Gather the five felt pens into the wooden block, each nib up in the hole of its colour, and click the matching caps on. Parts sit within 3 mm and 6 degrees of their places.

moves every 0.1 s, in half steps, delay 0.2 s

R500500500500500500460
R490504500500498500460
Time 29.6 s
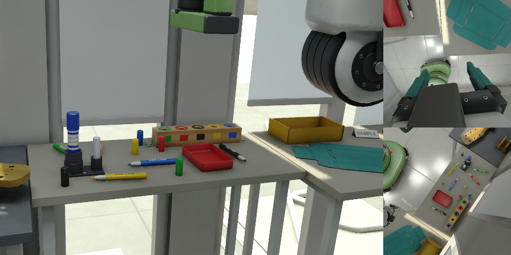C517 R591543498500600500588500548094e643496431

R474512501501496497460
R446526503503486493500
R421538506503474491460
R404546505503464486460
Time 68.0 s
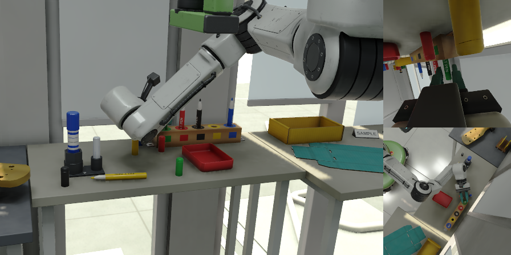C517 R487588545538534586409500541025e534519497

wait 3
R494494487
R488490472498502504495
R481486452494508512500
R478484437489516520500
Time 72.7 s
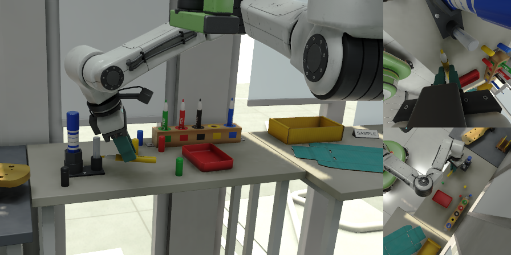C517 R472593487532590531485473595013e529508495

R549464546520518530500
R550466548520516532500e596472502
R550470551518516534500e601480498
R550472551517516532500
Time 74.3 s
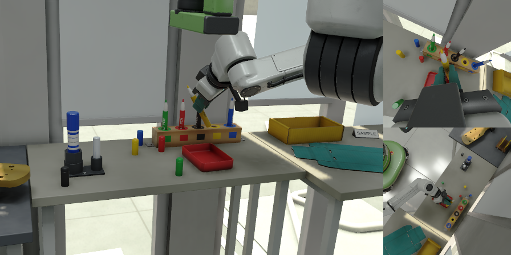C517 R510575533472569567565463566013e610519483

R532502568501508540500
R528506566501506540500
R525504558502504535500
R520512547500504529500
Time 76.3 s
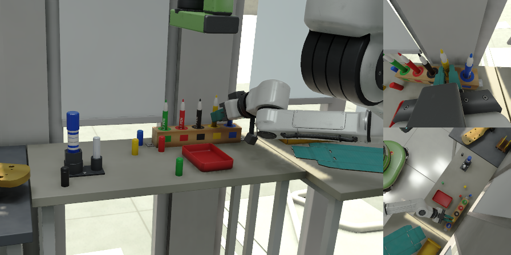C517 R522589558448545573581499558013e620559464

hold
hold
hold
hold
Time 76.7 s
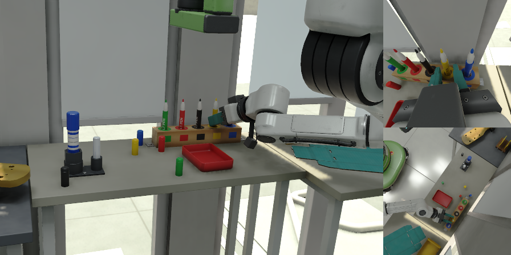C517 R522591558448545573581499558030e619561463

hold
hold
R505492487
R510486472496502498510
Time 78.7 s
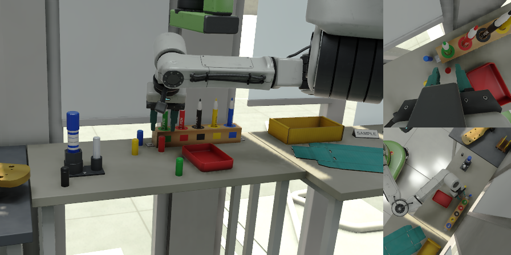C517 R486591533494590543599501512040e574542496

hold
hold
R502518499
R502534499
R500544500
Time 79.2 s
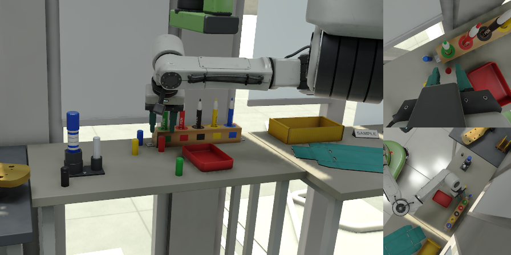C517 R485593533495590542599500510040e573542496

R500540500499500498460
R500528500
R501514497
hold
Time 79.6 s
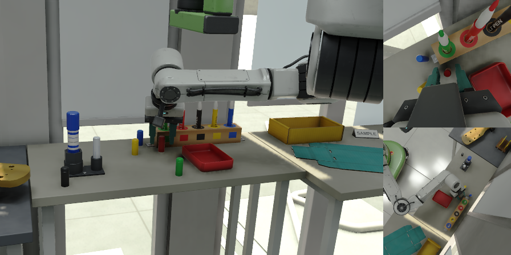C517 R486601533496591542599500510040e573547495

R500500500
hold
hold
hold
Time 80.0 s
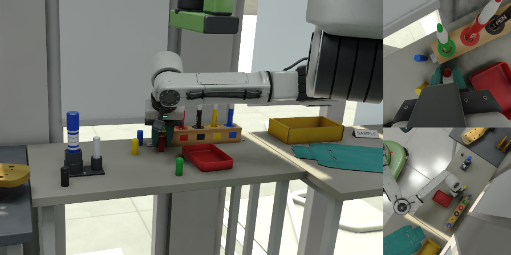C517 R486602533496591542599500510022e573548495

hold
hold
R503486501e504488502
R506468501e508478504
R521442505e522468504
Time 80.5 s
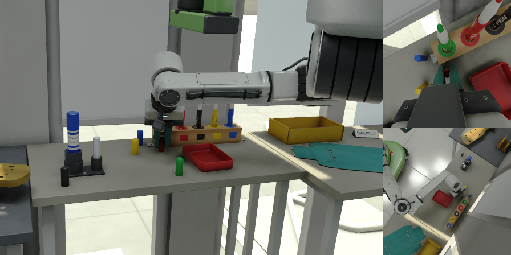C517 R486602533496591542599500510016e572548495

R537426508e538458503
R552412520e549450500
R555408530e549448498
R543410545e533446499
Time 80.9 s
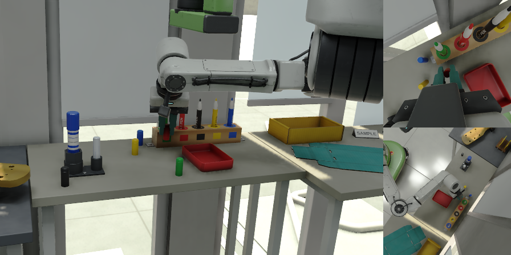C517 R490592534496591542599500510016e577542495

R527414557e508446504
R508430558e490458507
R496450551e485472506
R493478536501500502500e486486505
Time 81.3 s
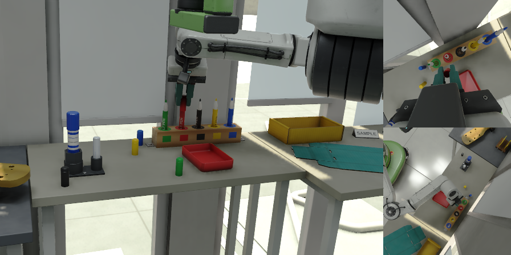C517 R498575541496591542599500510016e583531495

R496500519e492494503
R498506508e500502500
hold
hold
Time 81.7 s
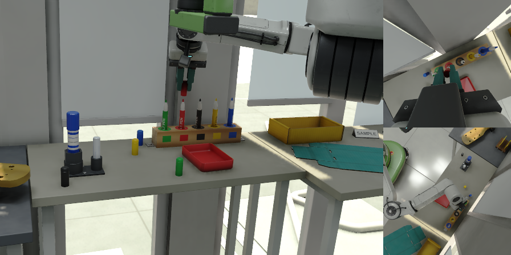C517 R498567550496591542599500510016e581527496

hold
hold
R500512500
R500522500499500498500
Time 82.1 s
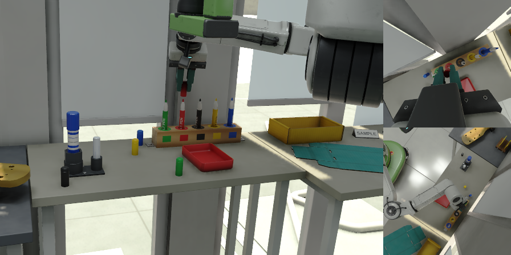C517 R498568551495591542599500510016e580527497

R500530500
R502532499
R502532499
R500528500
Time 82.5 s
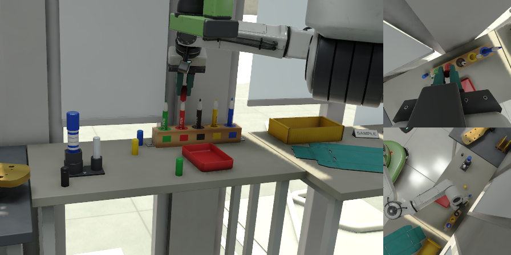C517 R498572551496591541599500510016e580529496

R499528498
R499524498e503510498
R502520499e502506499
Re502506499
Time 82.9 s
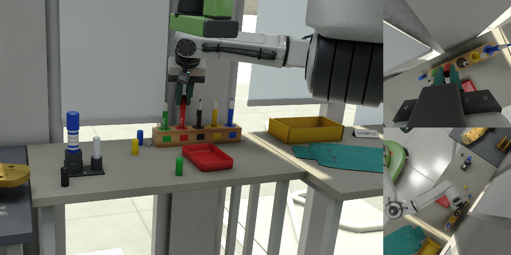C517 R498578551496591542599500510016e580533496

R502508499
R500492500
R500486500
R500484500
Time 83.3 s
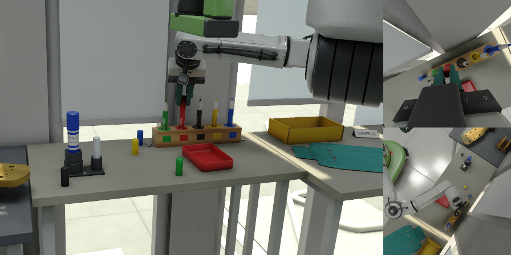C517 R498578551496591542599500510016e581533496

hold
R500496500
hold
hold
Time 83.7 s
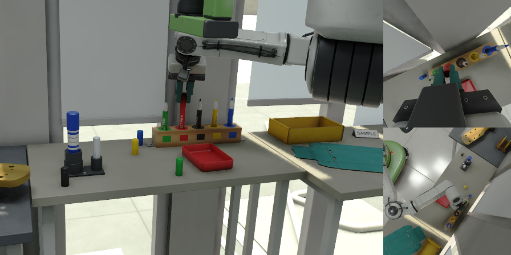C517 R498576551496591541599500510016e580532496

hold
R499508498
R499516498500500500514
R500514500
hold
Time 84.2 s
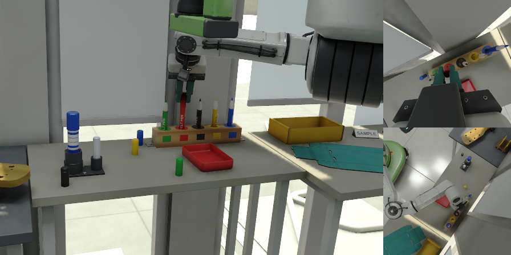C517 R498576551496591541599500510016e580532496

R502502499
hold
hold
hold
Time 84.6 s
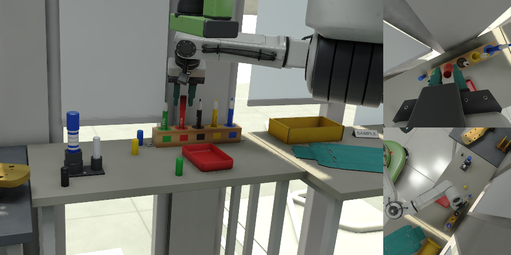C517 R498578551496591541599500510030e580533496

hold
hold
hold
R502484489
R500472471e507482500
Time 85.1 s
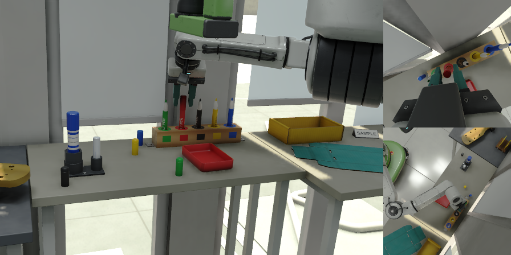C517 R498578551496591541599500510030e580533496

R492476440e509488499
R480494414e500500500
R449518423e468510507
R422536450e436518513
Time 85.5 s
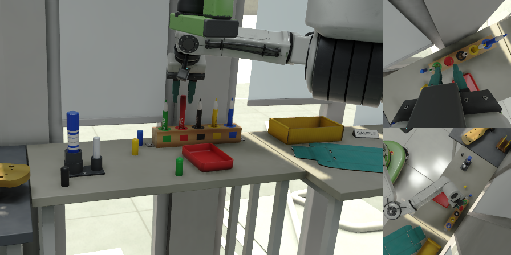C517 R497574542496591542599500510030e582531496

R404546488500500500500e408522515
R403548518e403518511
R420550538
R442550547
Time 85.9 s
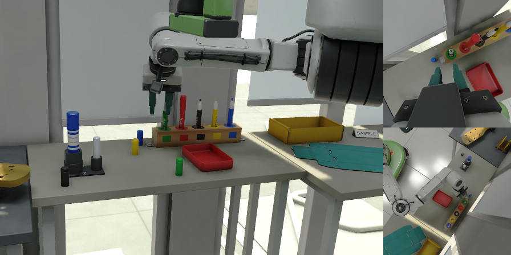C517 R481582535496591542599499510030e571534498

R469542536
R486530519
R499516506
hold
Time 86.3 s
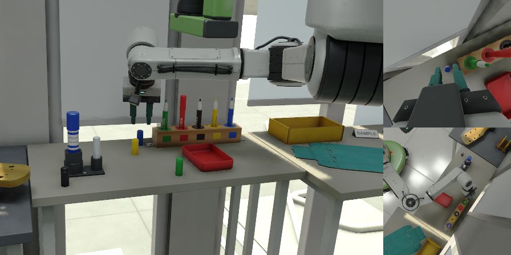C517 R471590542496591541599499510030e556539498

R500500500
hold
hold
R500516500
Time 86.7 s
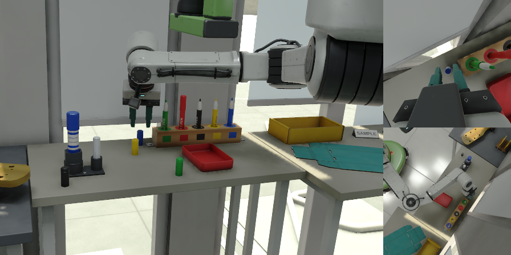C517 R470593543496591542599500510030e556540498

R500532500
R500542500e499518496
R500540500503500501470e498516497
R500528500
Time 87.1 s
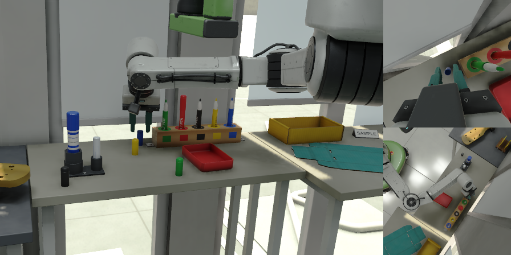C517 R470597543496591542599500510030e556542498

R502514499500500500500
hold
hold
R499500498
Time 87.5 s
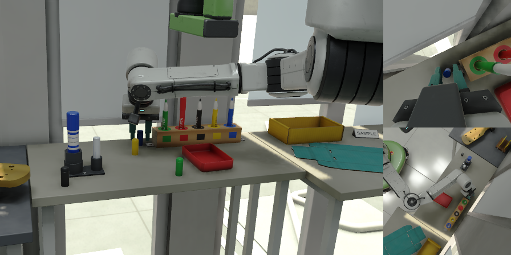C517 R470602543496590543599500510029e556545497

hold
hold
R500500500
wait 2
R500484500
R502464499
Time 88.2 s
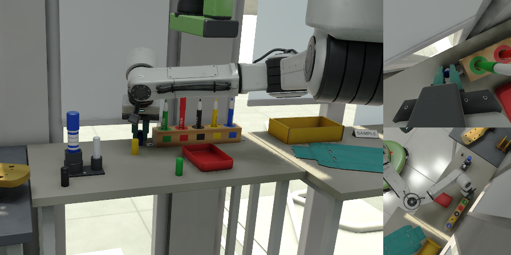C517 R470602543496591542599500510016e556545497

R504432502500496500500
R508408504500494500500e514448510
R513390505500492500500e521436510
R522388507500492500500e529436507
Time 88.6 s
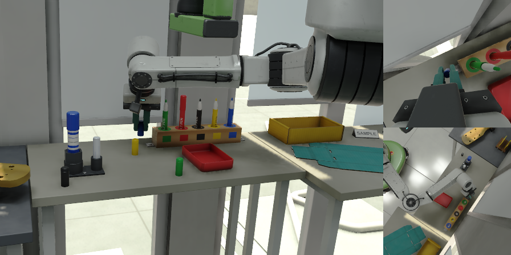C517 R470595543495591542599500511016e557542498

R535392512498490501500e535440505
R552400520499490498500e547442501
R574422527500490500500e569458494
R590448532500492500500e581476490
